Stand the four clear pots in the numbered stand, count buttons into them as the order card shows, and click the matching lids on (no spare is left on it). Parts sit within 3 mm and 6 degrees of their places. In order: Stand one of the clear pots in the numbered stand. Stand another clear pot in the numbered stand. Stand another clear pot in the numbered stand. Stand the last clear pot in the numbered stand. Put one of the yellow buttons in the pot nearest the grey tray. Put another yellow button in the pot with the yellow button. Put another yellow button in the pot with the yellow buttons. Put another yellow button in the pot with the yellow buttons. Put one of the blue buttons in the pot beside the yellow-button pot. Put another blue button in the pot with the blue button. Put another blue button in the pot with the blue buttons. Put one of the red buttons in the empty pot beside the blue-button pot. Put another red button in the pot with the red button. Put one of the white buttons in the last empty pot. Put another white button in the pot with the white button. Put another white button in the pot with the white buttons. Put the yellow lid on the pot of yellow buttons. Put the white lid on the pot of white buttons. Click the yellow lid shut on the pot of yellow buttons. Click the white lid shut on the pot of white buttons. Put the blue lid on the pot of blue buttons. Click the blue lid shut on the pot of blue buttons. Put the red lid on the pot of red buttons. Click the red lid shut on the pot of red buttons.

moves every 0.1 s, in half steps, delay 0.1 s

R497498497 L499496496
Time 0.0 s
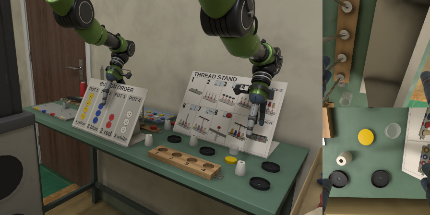C516 R578575457500600500551500586126t500425646i512574647m488574647e535489409 L447575537500600500449500414126t500575645i512426647m488426647e424487478

hold
hold
hold
R499496496
hold
L496498495
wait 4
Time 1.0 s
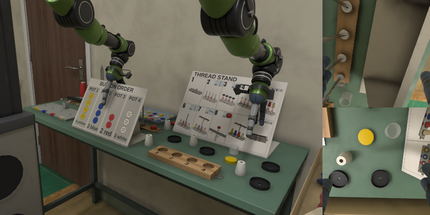C516 R578575457500600500551500586126t500425646i512574647m488574647e535489409 L447575537500600500449500414126t500575645i512426647m488426647e424487478

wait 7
R495500498500504500500t500501500i500499500m500499500 L495496498t500499500i500501500m500501500
R480512503502524499500t500509500i500491500m500491500 L481496505t500495500i500505500m500505500
R465524510502546499500t500512500i500488500m500488500 L462494514i500505500m500505500
R451530511501566497500t500511500i500489500m500489500 L440490528500498500500t500497500i500501500m500501500
R444530510501576497500t500510499i500490499m500490499 L423482541500496500500t500496501i500503501m500503501
R437528504502580499500t500511500i500489500m500489500 L409464554502494499500t500499500i500500499m500500499
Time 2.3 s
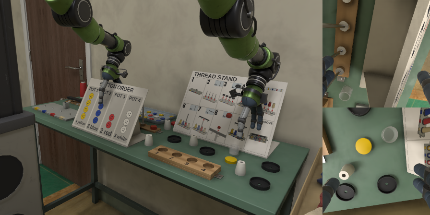C516 R572580459501600500575499566104t500439646i512560647m488560647e533491408 L439574541500600500450500413123t500570646i512430647m488430647e421485481

R434524499502582499500t500511500i500489500m500489500 L400448564502490499500t500497501i500503501m500503501
R431520493502582499500t500512500i500488500m500488500 L390434566502480499500t500494501i500505501m500505501
R431518491502582499500t500511497i500489496m500489496 L380428563502468499500t500500499i500501500m500501500
R433518490502584499500t500511493i500489492m500489492 L370444547502450499500t500502499i500499499m500499499
R432518489502584499500t500512487i500487486m500487486 L363466528502434499500
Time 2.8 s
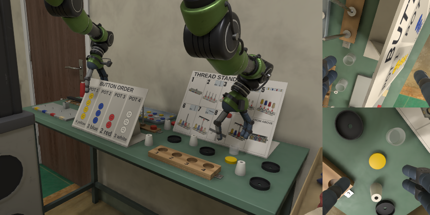C516 R559584459503600500599497514068t500456643i512542643m488542643e523504396 L417562555501600501465501406116t500567646i512434647m488434647e409476491

R429518487502584499500t500510490i500493493m500493493 L364494507500420500500
R429516487502582499500t500504499i500498500m500498500 L368514493501412502500t500496500i500504500m500504500
R429516486500582500500t500502496i500499496m500499496 L374528480501410502500t500488500i500512500m500512500
R429514486500582500500t500500499i500500499m500500499 L379536472503408501500i500512500m500512500
R428516484500584500500t500503498i500498498m500498498 L384540463502408499500t500489500i500512500m500512500
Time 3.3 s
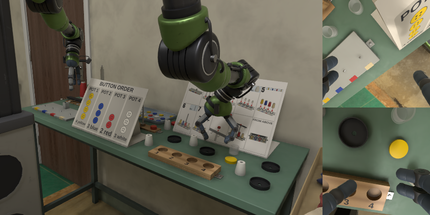C516 R544588457503600498590496456051t500466633i512533634m488533634e509514381 L390565555499600501524502403100t500559646i512442647m488442647e391477491

R430516483502582499500t500501496i500498496m500498496 L390540455502408499500t500489500i500512500m500512500
R429516481502580499500t500501499i500499499m500499499 L396538448502408499500t500489500i500512500m500512500
R434514482502574499500t500502499i500498499m500498499 L402536440501408502500t500489496i500512495m500512495
R450508486500554500500t500499500i500501500m500501500 L408534434501408502500t500489491i500512490m500512490
R474504492t500502499i500498499m500498499 L411532426501408502500t500487485i500513485m500513485
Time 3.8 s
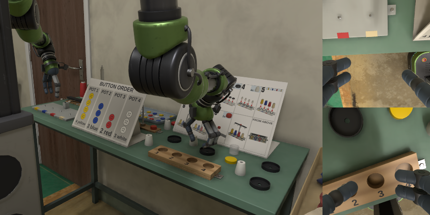C516 R530591454502600496555495417048t500468632i512532633m488532633e497518368 L369574546498600501579502438066t500543642i512460642m488460642e378492476

Rt500504497i500497498m500497498 L414530421501408502500t500492494i500503498m500503498
Rt500499500i500501500m500501500 L416530416501408502500i500501500m500501500
Rt500501499i500500499m500500499 L418530409500410500500t500497496i500503496m500503496
Rt500498500 L418530402500410500500t500499498i500502497m500502497
L417528396501408502500t500496498i500503498m500503498
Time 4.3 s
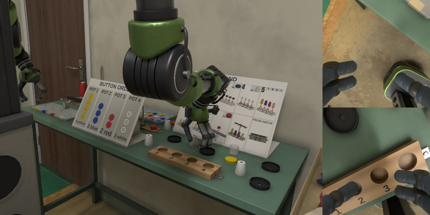C516 R529591454502600496551495414045t500469630i512531631m488531631e497518367 L351580529497600500600503498048t500533632i512468634m488468634e374506454

L418528392501408502500t500501500i500498500m500498500
L417528388501408502500t500499499i500500499m500500499
L417528383501408502500t500500496i500501496m500501496
L416530380501410502500t500500499i500499500m500499500
L420530380501416502500t500498498i500502499m500502499
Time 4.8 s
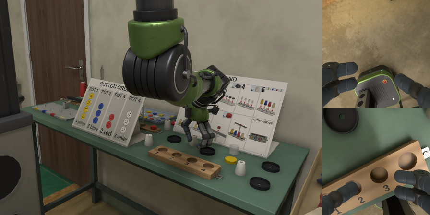C516 R529591454502600496551495414046t500468630i512531631m488531631e497518367 L333587506497600498580503560047t500532630i512468632m488468632e377515433

L429526392499426503500t500501500i500500499m500500499
L442520410499440503500t500498499i500502499m500502499
L464512441499462503500t500500499i500500498m500500498
Li500500499m500500499
hold
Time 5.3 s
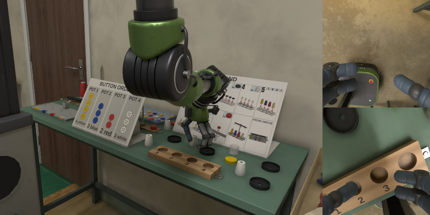C516 R529591454502600496551495414046t500468630i512531631m488531631e497518367 L323591490498600497552504586045t500531629i512469631m488469631e381517424

hold
hold
L501498496500500500500
hold
hold
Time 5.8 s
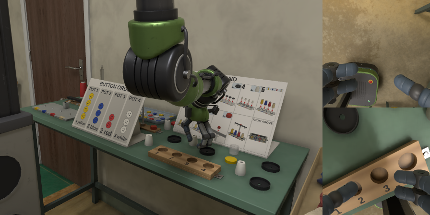C516 R529591454502600496551495414046t500468630i512531631m488531631e497518367 L322591490498600496551504586045t500532629i512469631m488469631e381517424

R500498494 L500496494
hold
hold
hold
L490500478500494500500
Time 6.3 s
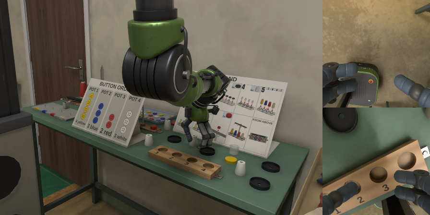C516 R529591454502600496551495414046t500468630i512531631m488531631e497518366 L322590489498600496551504586045t500532629i512469631m488469631e381517424

L477500455500488500500
L461502427500480500500
L447502408500476500500
L442502400500472500500
L442502400500472500500
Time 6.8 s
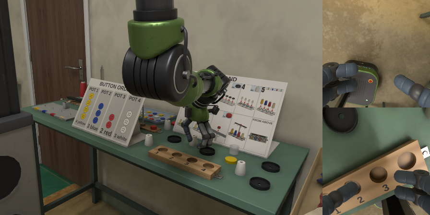C516 R529591454502600496551495414046t500468630i512531631m488531631e497518366 L314591476499600496539504592045t500532629i512469631m488469631e382518420

L451502412498476501500
L461502427498480501500
L476502451
hold
L496500489
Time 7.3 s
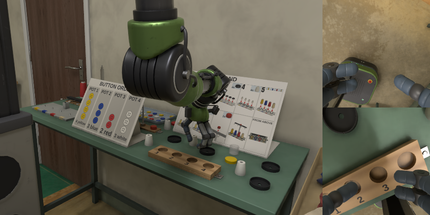C516 R529591454502600496551495414046t500468630i512531631m488531631e497518366 L307592463499600496527504596045t500532629i512469631m488469631e382518418

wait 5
L500498500
hold
hold
hold
hold
B505503494
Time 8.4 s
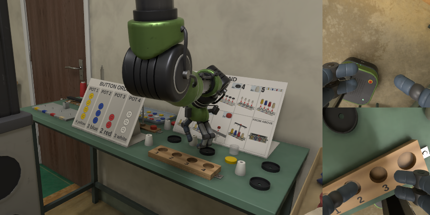C516 R529591454502600496551495414046t500468630i512531631m488531631e497518366 L307592463499600495527505596045t500532629i512469631m488469631e381518418

B513509483
B523516472
B532521462
B540526452
B547530444
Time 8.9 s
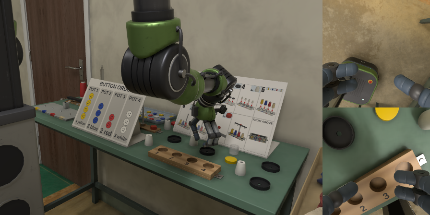C516 R538591457502600496540496409046t500468630i512531631m488531631e496518376 L318592493499600496538504592045t500532629i512469631m488469631e387518440

B552532439
B554533435
B555534434
B555534435
R502500496 B552532437
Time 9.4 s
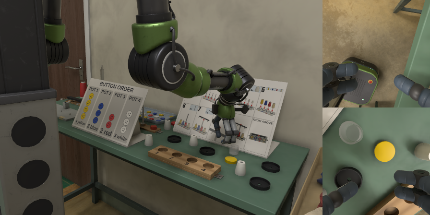C516 R559591465500600495517495402046t500468630i512531631m488531631e497518395 L354592552497600496559505580045t500532629i512469631m488469631e408518484

B547529442
L499498496 B542526450
B535522458
B526517468
B516511480
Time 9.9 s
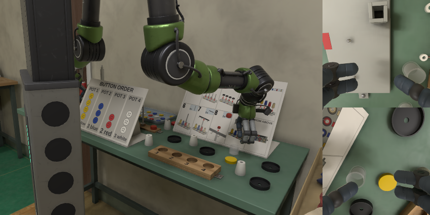C516 R575592466499600495499495400046t500468630i512531631m488531631e501518408 L389592589496600496573505568045t500532629i512469631m488469631e430518511

B507505491
hold
hold
hold
hold
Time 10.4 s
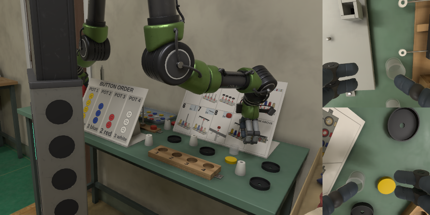C516 R575591465500600495498495400046t500468630i512531631m488531631e502518409 L391592590497600497574505567045t500532629i512469631m488469631e431518514

hold
hold
hold
hold
hold
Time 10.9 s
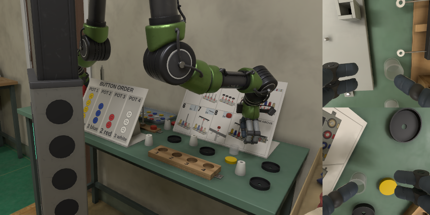C516 R576591466499600495498495400046t500468630i512531631m488531631e502518409 L392592591497600497574505567045t500532629i512469631m488469631e431518514

R485498516500496500500 L513498503500494500500
R474500536500492500500 L531496512500490500500
R463500550501488498500 L545496517500486500500
R462500552501488498500 L545496517503486500500
R470500538 L533496510503488500500
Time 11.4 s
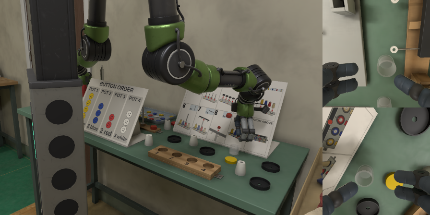C516 R571591473500600495503495400046t500468630i512531631m488531631e501518410 L397592594497600496569505572045t500532629i512469631m488469631e434518512

L518498504
hold
hold
hold
hold
